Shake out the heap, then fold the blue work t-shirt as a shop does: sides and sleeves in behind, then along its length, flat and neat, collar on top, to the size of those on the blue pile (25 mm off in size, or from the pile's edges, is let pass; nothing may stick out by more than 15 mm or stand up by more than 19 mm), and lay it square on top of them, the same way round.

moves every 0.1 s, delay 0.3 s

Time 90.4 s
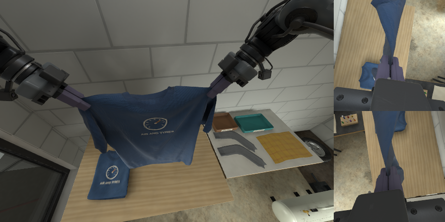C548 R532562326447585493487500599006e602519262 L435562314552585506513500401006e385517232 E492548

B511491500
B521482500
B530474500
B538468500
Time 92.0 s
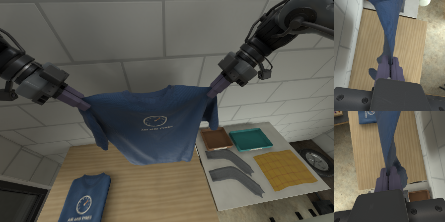C548 R532562327447585493487500599006e602519262 L435562314552585506513500401006e385517232 E492548

hold
R499500508503500500500 L498500508503500501500
R498500517506500499500 L497500517506500502500
R497501525509501499500 L496501524508499504500
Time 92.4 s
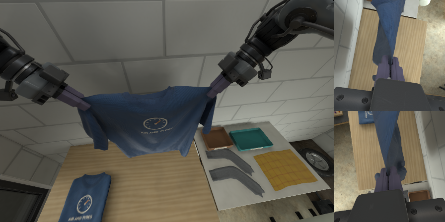C548 R532562326447585493487500599006e602519262 L435562314552585506513500401006e385517232 E492548

R496502530511501499500 L495501530510499505500
R495502533512501499500 L494502532511499504500
R495502533513501498500 L493502532512499504500
R496502532513500498500 L494503531512499505500
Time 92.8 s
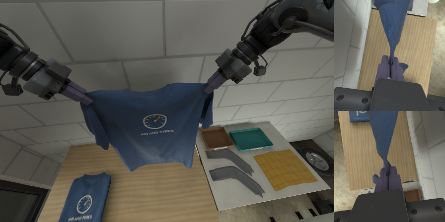C548 R531563337449586504488488599006e599519265 L433562324548586517513512402006e387517236 E492548

R496502532512500499500 L495503532511499505500
R497504531512501499500 L495503532511499504500
R496504531512501499500 L495504530511499504500
R496505530510501499500e493503506 L495506530510498504500e504503507
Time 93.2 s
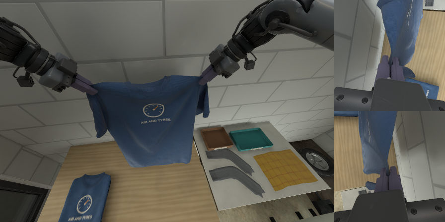C548 R529564351451585520487471595006e595520268 L431564338542585532512529405006e389519240 E492548

R496505530509502499500 L495506530509498504500
R497508529509502499500 L495508529508499503500
R496510529509501499500 L495510528508499503500
R496511529509501499500 L495511529508498503500
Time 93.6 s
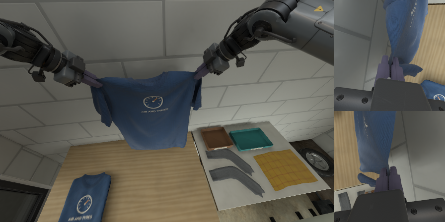C548 R527566365453582534488457589006e592522272 L429566351536582545512544411006e391521244 E492548

R496512529509502500500 L495512529509498503500
R496514528509502500500 L496514528509498503500
R497514527509501499500 L496514527508499503500
R497514525508501499500 L496514525507499503500
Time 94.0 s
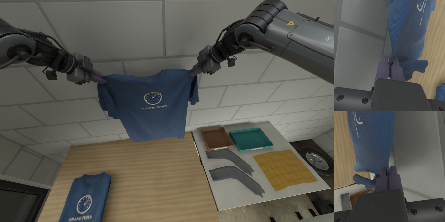C548 R526571378455577545489445583006e589527276 L427571364532577555511555417006e393526250 E492548

R498513522507502499500 L496513522507498503500
R498511517506501500500 L498510517506499502500
R498507512504501500500 L499507512504499502500
R499503506 L499504506
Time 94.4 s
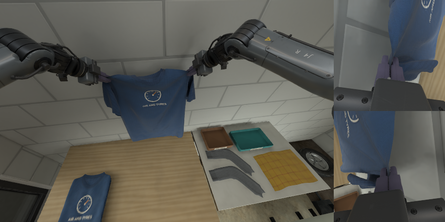C548 R525578389457572555490436576006e586532281 L425578375527572564510564424006e395531255 E492548

R500501502501500500500 L500501502501500500500
L499499500
hold
R500499500 L500499500
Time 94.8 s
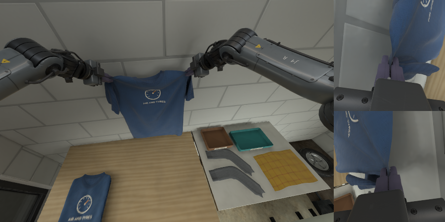C548 R524580392458570558490433574006e585534282 L425580379525570567510567426006e395533256 E492548

hold
hold
R500499500
hold
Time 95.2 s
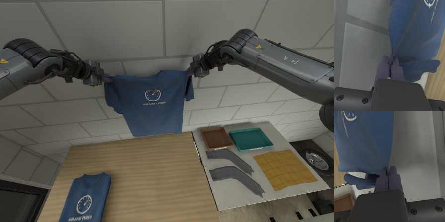C548 R524580392458570558490433574006e585534282 L425580379525570567510567426006e395533256 E492548

hold
hold
hold
hold
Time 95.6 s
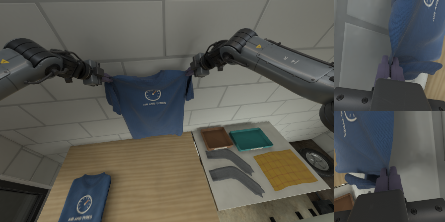C548 R524580392458570558490433574006e585534282 L425580379525570567510567426006e395533256 E492548

hold
hold
hold
hold
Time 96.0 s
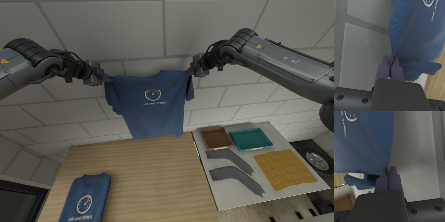C548 R524580392458570558490433574006e585534282 L425580379525570567510567426006e395533256 E492548

hold
hold
hold
hold
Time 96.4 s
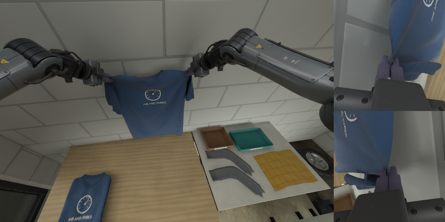C548 R524580392458570558490433574006e585534282 L425580379525570567510567426006e395533256 E492548

hold
hold
hold
hold
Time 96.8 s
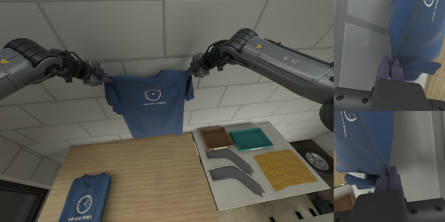C548 R524580392458570558490433574006e585534282 L425580379525570567510567426006e395533256 E492548

hold
hold
hold
hold
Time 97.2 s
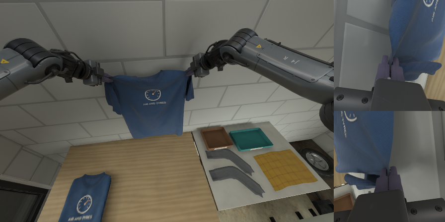C548 R524580392458570558490433574006e585534282 L425580379525570567510567426006e395533256 E492548

hold
R500508498e503499499 L500508499
R500518496 L500518497
R500527493 L501527493e491506497
R501532491 L502531491
R502533489 L501533489
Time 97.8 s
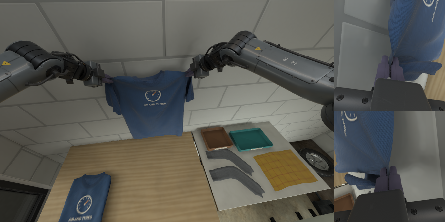C548 R524584391458570558490433574006e586535282 L425584378525570567510567426006e394534256 E492548

R502531488 L501532488
R502529486 L502529486
R502528484e515507496 L503528483
R503526480e516505494 L503526480e483513491
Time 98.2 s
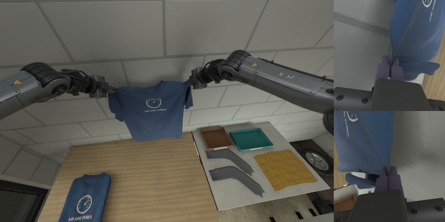C548 R525597387458570558490433574006e593540282 L425597373525570567510567426006e388539254 E492548

R503525477 L502525478e482515489
R504524475 L503524475
R504523474 L504523473
R504523473e521517493 L504523472
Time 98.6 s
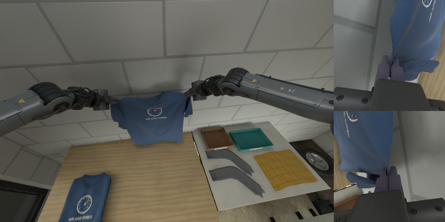C548 R526609378458570558490433574005e600543279 L427609365525570567510567426006e381544250 E492548

R504524472e521517492 L504523472e484513486
R505523472 L504523472e483519486
R504522473 L504523473e486516487
R504523474 L503523474e489511488
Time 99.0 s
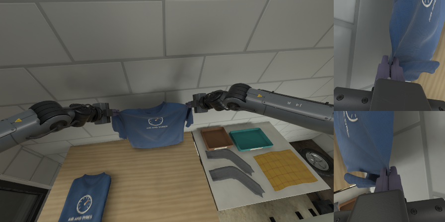C548 R527620366458570558490433574005e609550276 L428620353525570567510567427006e374549244 E492548

R504525475 L503524475
R503525475 L503525475
R503524475e513520493 L503525475499500500500
R504524475 L503524475
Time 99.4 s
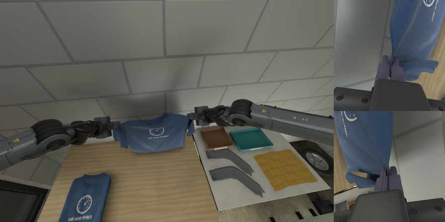C548 R529630354458570558490433574005e615554272 L430630341525570567510567427006e368555239 E492548

R504524475499500500500 L504524476e491520489
R504524476 L504525476
R504525475 L503524475499500500500
R503525475e509518493 L503523475
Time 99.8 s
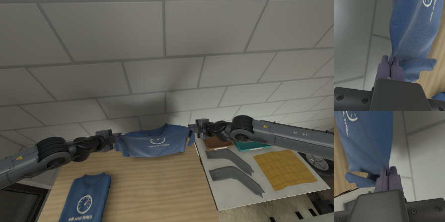C548 R531641343458570557490434574005e620562269 L431642330525570566510566426006e364562234 E492548

R503525476e510520492 L503525475
R504524475499500500500 L504525475e494520487
R504524475 L504524476
R504525475 L503524476499500499500
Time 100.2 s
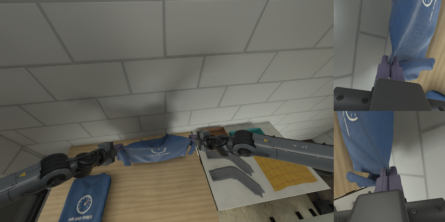C548 R532652332458571557490434574005e624569265 L433652319525571566510566425006e362568230 E492548

R504524476e509518489 L503524476
R504524476e507520489 L503525475e497519487
R504525475499500500500e506517490 L504524475
R503524475e506518489 L503524475
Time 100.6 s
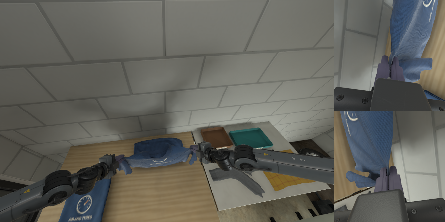C548 R534663321458571556490435575005e627575261 L434663308526571565510565425006e360575225 E492548

R503524475e505518490 L503524475499500500500e499516490
R504525475 L503524474e499517489
R504524475 L504524475e500516491
R504524475499499499500e502516491 L504524475
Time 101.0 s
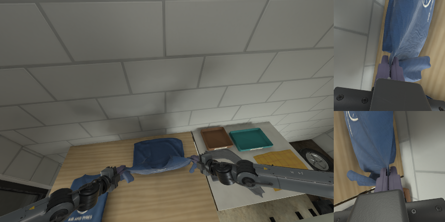C548 R535674310458572556490435576005e629583257 L435674296526572564510564424006e359583221 E492548

R504524475e502519489 L504524475e502517493
R504524475 L503524475499500500500e502519490
R503524474 L503524475
R503524475499500500500e499518491 L503524475
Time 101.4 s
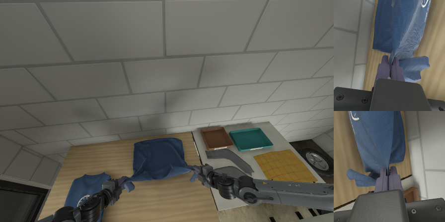C548 R537685299458573555489436576005e630591253 L437685285526572564510564424006e359590217 E492548

R504524475 L504524475e504517495
R505524474 L504524475e504519491
R504523475 L504524474499500500500e505519492
R503523475e497520489 L504524475e506517496
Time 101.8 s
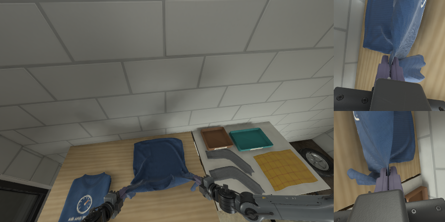C548 R538696287459573554489437577005e629598250 L438695274526573563510563423006e361598214 E492548

R503524475499500500500e497521486 L503524475
R504525474e495519491 L503524474e507519491
R504524476 L503524475499500499500e507519488
R504523475499500500500 L504524475
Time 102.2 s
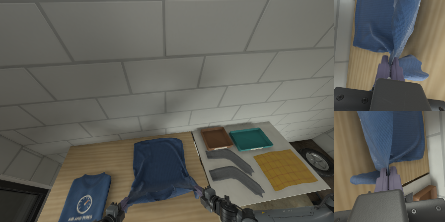C548 R540706276458574553489438577005e628607246 L440706263526574563510562423006e363606212 E492548

R504524474 L504523475
R504524474 L504524474499500500500
R503524475499500500500 L503524474
R503524475e494518484 L503524475499500500500
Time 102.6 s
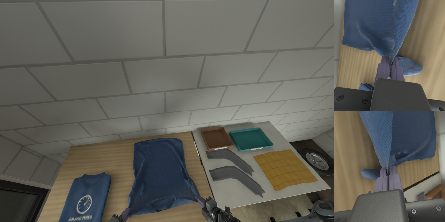C548 R541717265458574553489439578005e625614243 L442717252527574562511562422006e367614208 E492548

R504524475499501500500 L504524475
R505524474 L504524474498500500500
R503523475499500500500 L504524474
R504524474498500499500 L503524475
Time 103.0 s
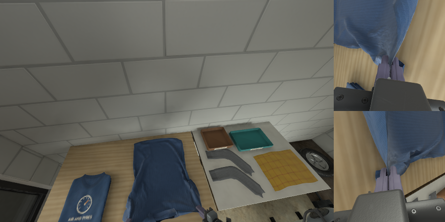C548 R543728253459575552489440579005e621623237 L443728240527575561511561421006e372622205 E492548

R504524475 L503524475499500500500e513516485
R503523477499500500500 L503522478498500500500
R503520480498500500500 L502520479
R503515485 L502515485499500500500
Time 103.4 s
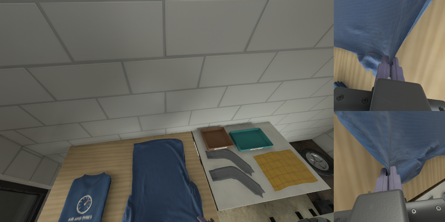C548 R544738242459576551489441580005e616630232 L444738229527576560511559420006e378630200 E492548

R502511489 L502511489
R500506494 L500506495
hold
L500500500
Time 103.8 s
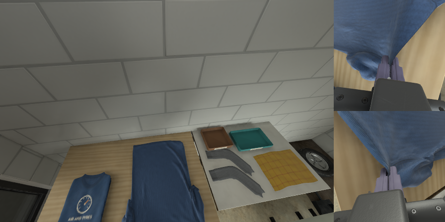C548 R545746235459577549489442581005e613634227 L445746222527577558511558419006e382634197 E492548

hold
hold
hold
hold
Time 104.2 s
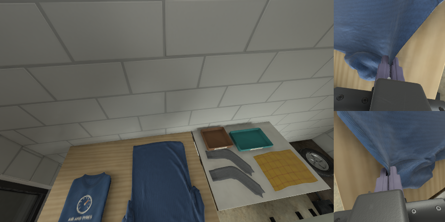C548 R545746235459577549489442581005e613635227 L445746221527577558511558419006e383634196 E492548

R501501500
hold
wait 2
E503506
E511528
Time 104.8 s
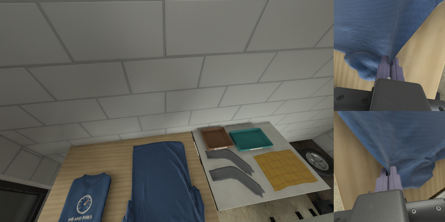C548 R546746235459577549489442581005e613635227 L445746221527577558511558419006e382634196 E492548

E522556
E529575
E528573
E519549
hold
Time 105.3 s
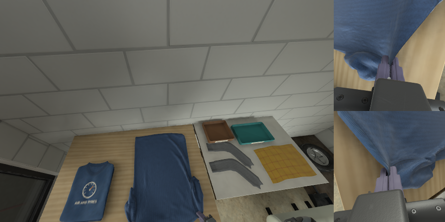C556 R546744234462577552494442581005e612632223 L445743227530577557506558418006e381632205 E495556

hold
hold
hold
hold
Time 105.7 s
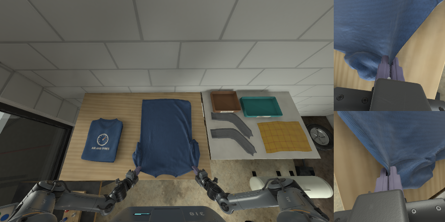C568 R546741234466577554501442582005e611629217 L444740235535577554499558418006e379629219 E500568

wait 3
R499503498 L501503498
R499507495 L501507496
R499508494 L501509495
R499508495 L501508495499500500500
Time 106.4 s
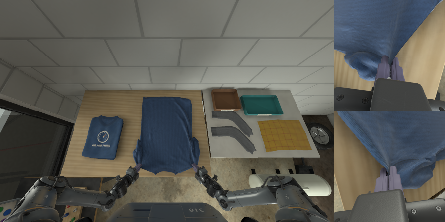C569 R546741234466577555501442582005e610629217 L445741235535577554499558418006e379629219 E500569

R499508496e493505501 L501508495
R499507495 L500508495
R499504496
R500502498499500500500 L500501499
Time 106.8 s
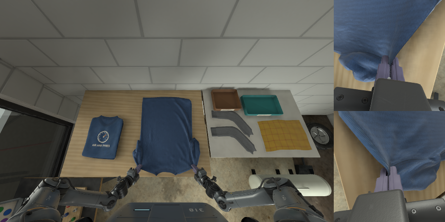C569 R545745232466577555501442582005e608632216 L445744233535577553499557418006e382631217 E500569

hold
hold
R500499500500500500519 L500501500500500500518
hold
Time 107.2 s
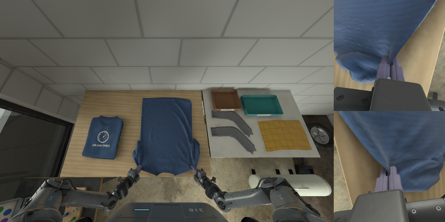C569 R545746231466577554501443582005e607632216 L445746232535577553499557418006e382632217 E500569

hold
hold
hold
hold
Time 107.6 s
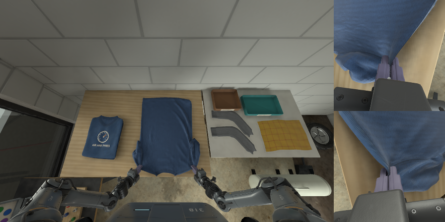C569 R545746231466577554501443582009e607632216 L445746232535577553499557418007e383632217 E500569

L500499499
R502495496 L498494496
R505489491 L495488491
R508484487 L492484488
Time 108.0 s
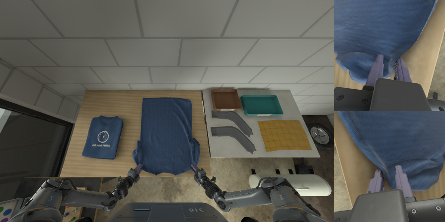C569 R545746231466577554501443582024e607632216 L445746232535577553499557418024e383632217 E500569

R509481487500500500503 L491482488500499500503
R509484490497505501500 L491485491498494499500
R509489495494511502504 L491489493494489498504e491492499
R509493497493514502500 L490492496493486498500
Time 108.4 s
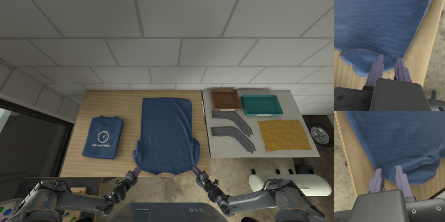C569 R548739226466577554501443582024e612629214 L442739227534577553500557418024e378628215 E500569

R509494497493515502507 L490494498493486498503
R510495497493515502500 L491495496492486497500
R509495497493514502500 L491495497492485497500
R509496497492514502500 L491496497493485498500
